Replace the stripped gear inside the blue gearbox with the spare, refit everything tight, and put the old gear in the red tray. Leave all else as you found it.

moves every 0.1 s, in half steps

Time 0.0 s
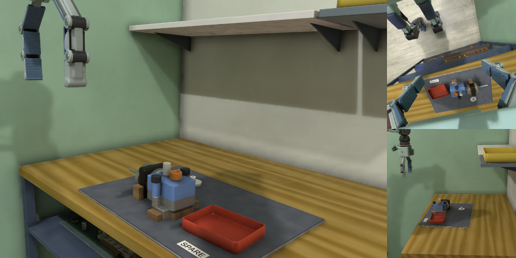C511 R448509372500600500432499573138e430425287

hold
B505503500
B516509500
B529516500
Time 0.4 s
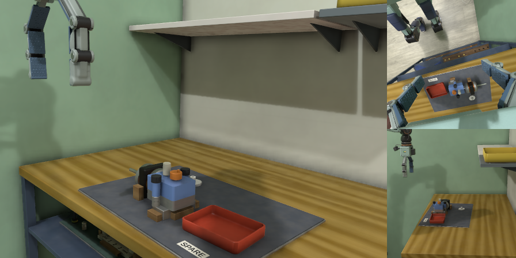C511 R449509374500600501432499573138e431425290

B539522500
B543524500
B538521501
B526514501
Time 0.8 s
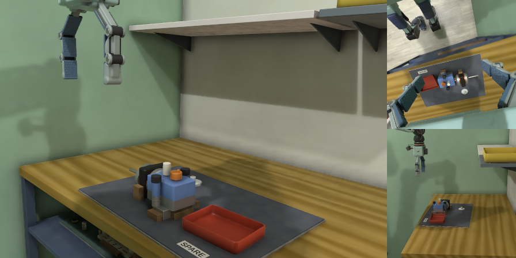C511 R455510395500600500432500573138e437425308

B511506500
hold
hold
hold
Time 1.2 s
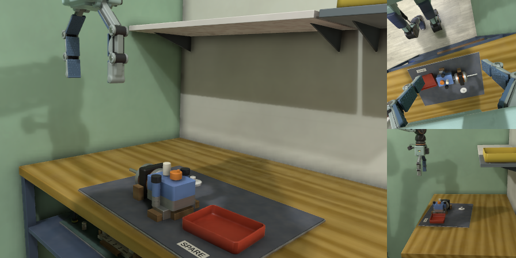C511 R456509396500600500432499573138e438425311

hold
hold
R508506503500514500460
R521516508500526500460
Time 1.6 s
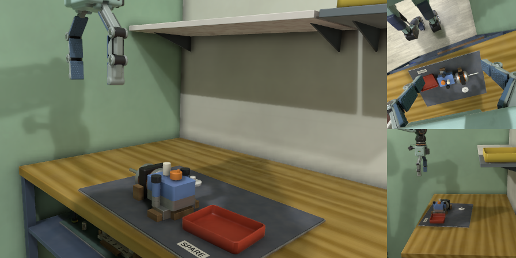C511 R457510396500600500437500578133e438425312

R536530514499530498460
R548540519500532500460
R561552524500532500460
R569558527500530500460
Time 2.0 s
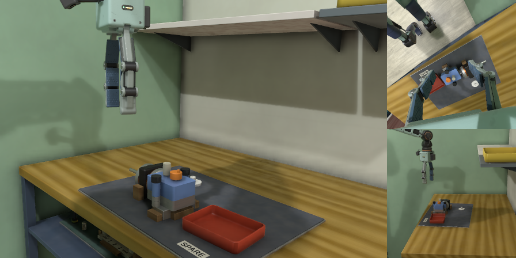C511 R468520401500600499457500590078e442428319

R572562527502530499460
R568562526502532499468
R562556522502532499500
R553550520502530499500
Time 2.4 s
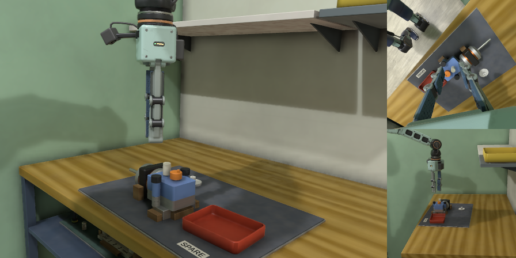C511 R481531406499600499476500597039e449433330

R537536515502530499500
R524522509502536499500
R511512504502556499500
R501506502502576499500
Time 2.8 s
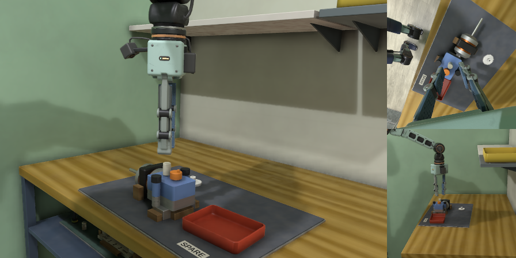C511 R487537408500600500508500600039e451435335

R497504500500586500500
R499504498500586500500
R500504500499574498500
R500504500499558498500
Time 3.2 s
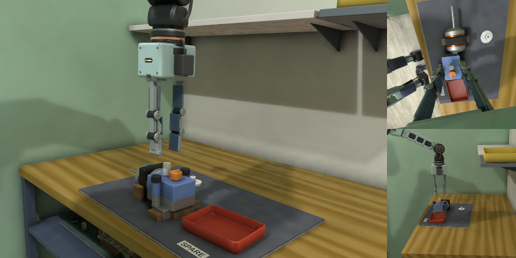C511 R487538408500600500564500577039e448436337

R500502500500532500500
R500500500502512499500
R500500500
R500500500
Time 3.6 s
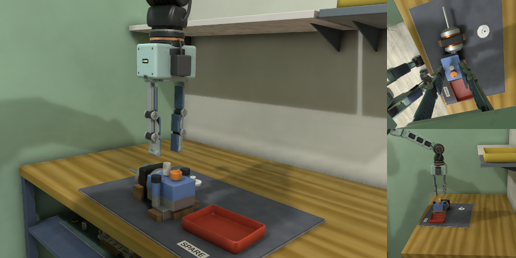C511 R487538408500600500575500567039e447436337

R500502500498500501484
R500514500
R499528498
R500536497
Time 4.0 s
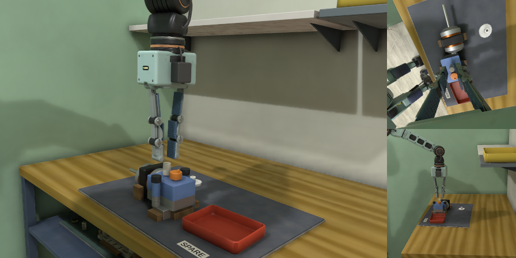C511 R487542408500600500575500567023e448437338

R500534500
R500526500
R500516500
R500508500
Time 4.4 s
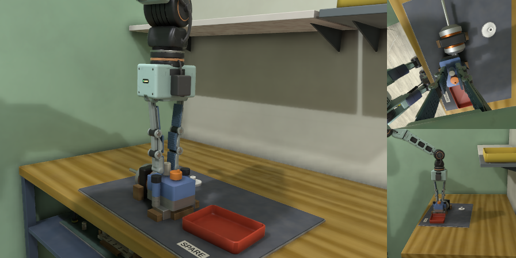C511 R487547408500600499575501567023e449438340

R500504500
hold
hold
R500500500500500500476
hold
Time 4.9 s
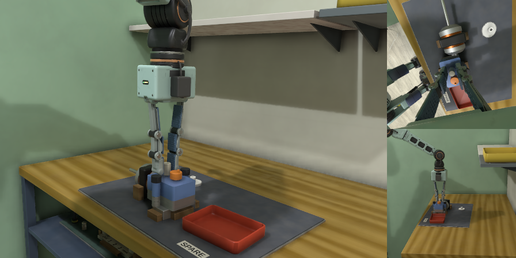C511 R487548408500600500575500567023e449438340

hold
hold
hold
hold
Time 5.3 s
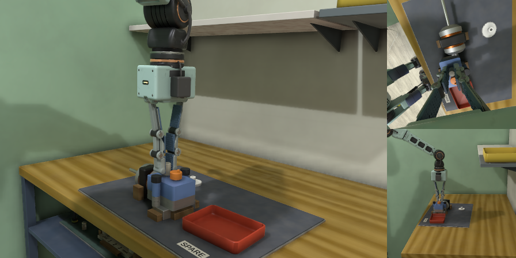C511 R487548408500600500575500567014e449438340

hold
hold
R500498500
R500494500
R500490500
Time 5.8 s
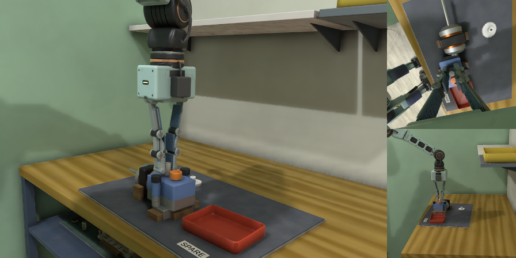C511 R487548408500600499575501567014e449438340

R500488500
R502488499
hold
hold
hold
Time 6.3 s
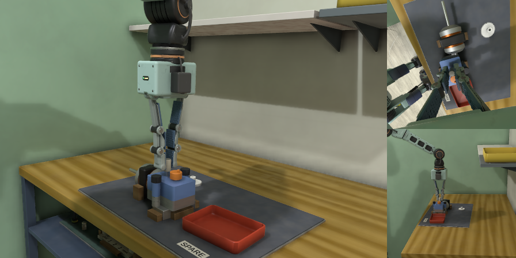C511 R487546408500600500575501567014e448437340

hold
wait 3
R500486500
R497472505
R488466532
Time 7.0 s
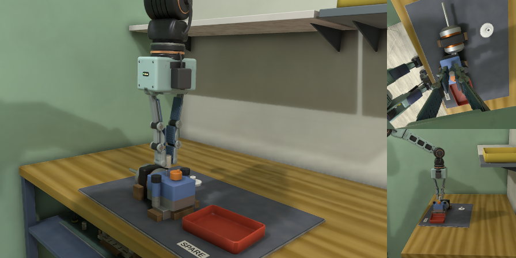C511 R487543408500600500575500566014e448437339

R480472563
R472486589
R468498603
R466510607
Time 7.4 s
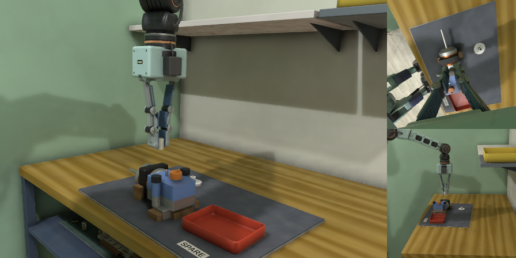C511 R482539422500600499575501567014e448444350

R466520604
R468538600
R472554589
R477576568
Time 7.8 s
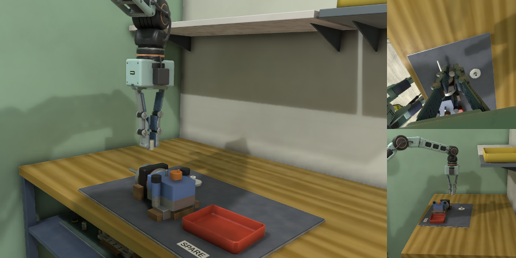C511 R474547447499600498575502567014e448461366

R486586544
R494576521
R500560506
R500538500
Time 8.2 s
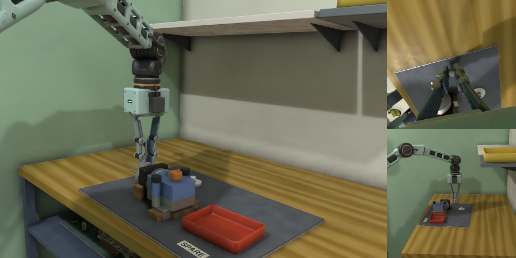C511 R472561453500600499575501567014e448471372

R502522499502500499500
R500510500
hold
hold
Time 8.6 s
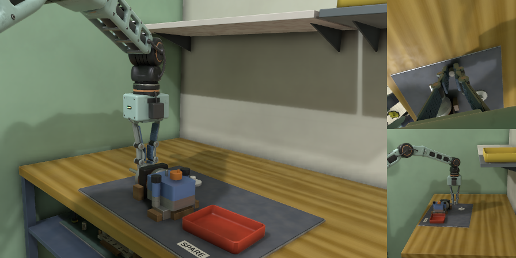C511 R472565453500600500575500567014e448471372

R502508499500500500510
R502508499500500500509
hold
R500500500
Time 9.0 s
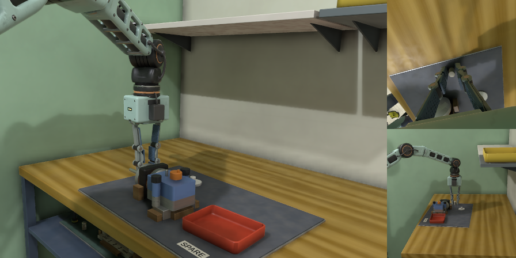C511 R472566453500600500575500567023e448471372

R500500500
hold
hold
R500484500
R500466500
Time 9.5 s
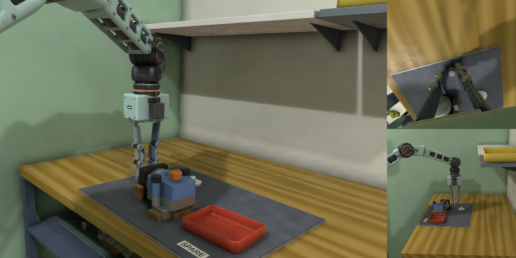C511 R472564453500600500575500567023e448471372

R502440496
R505420488
R515414466
R524426442500500500507
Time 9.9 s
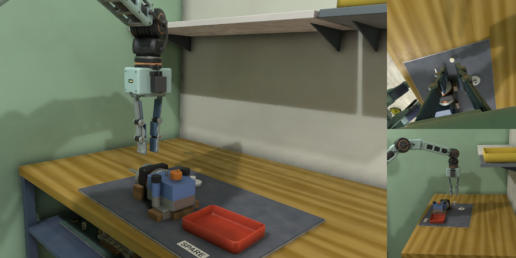C511 R474548447500600500575500567023e447463367

R533442420
R537456406498500501500
R541472398
R542484396
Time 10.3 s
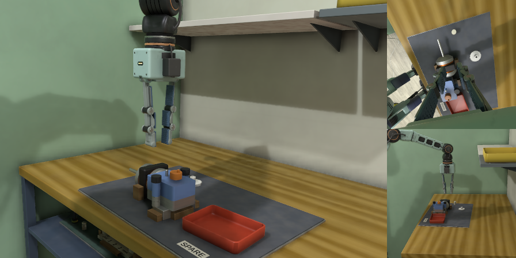C511 R483539427500600501575500567030e448446352

R541496398
R542502396
R537510406
R529516424
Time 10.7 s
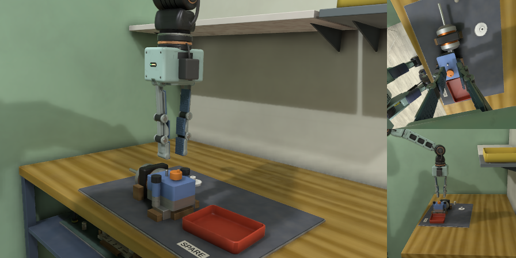C511 R491540406500600501575500567030e449437338

R520518450
R512516474
R505510490
R502504496
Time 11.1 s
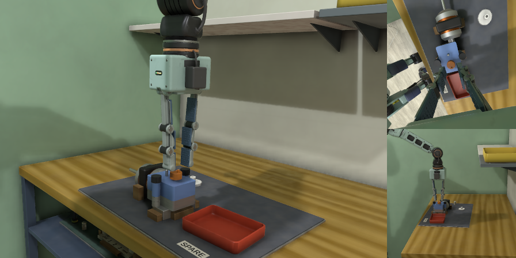C511 R493543401500600500575500567030e449435335

hold
hold
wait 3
R498498501
hold
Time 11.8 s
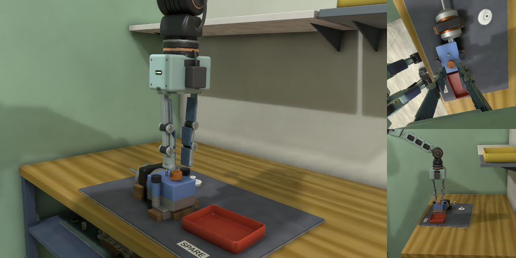C511 R493543401500600500575500567030e449435335

hold
hold
R500514500
R500524500
R500524500
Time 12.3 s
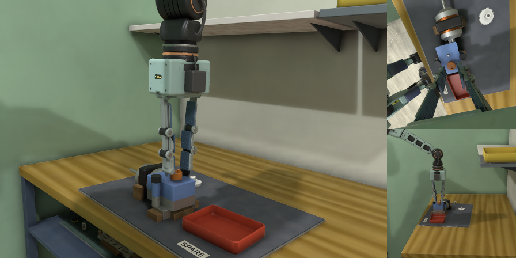C511 R493546401500600500575500567030e450436336

R501514502
R500508500
R500506500
hold
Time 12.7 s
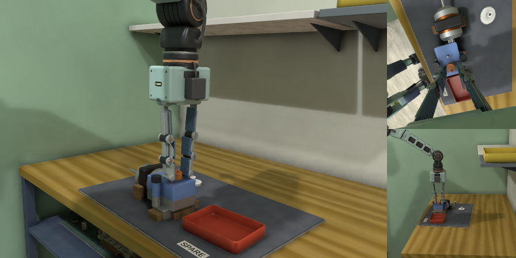C511 R493548401500600500575500567030e450436337

hold
R500500500500500500470
hold
hold
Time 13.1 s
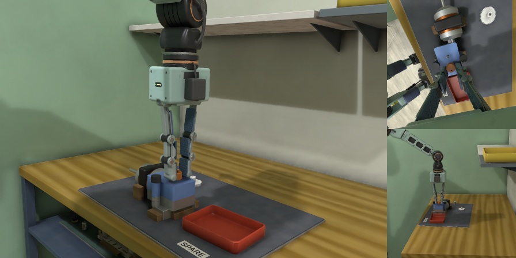C511 R493548401500600500575500567022e450436337

hold
hold
hold
hold
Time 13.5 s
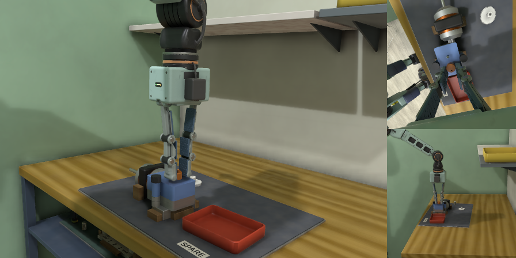C511 R493548401500600500575500567021e450436337

hold
R500496500
R500494500
R500490500
R500492500
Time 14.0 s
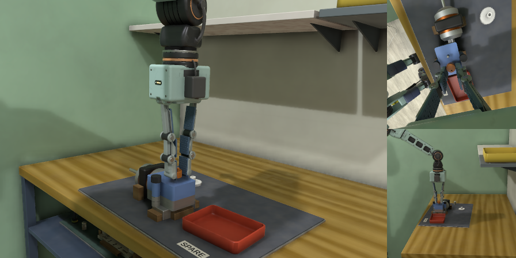C511 R493547401500600500575500567021e450436337

hold
R500498500
hold
hold
R500488500
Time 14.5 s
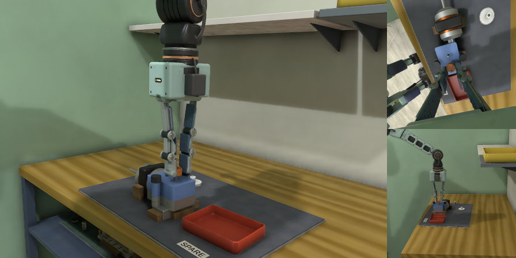C511 R493546401500600500575500567021e450436336

R504476502
R527480503
R551498506
R576518511
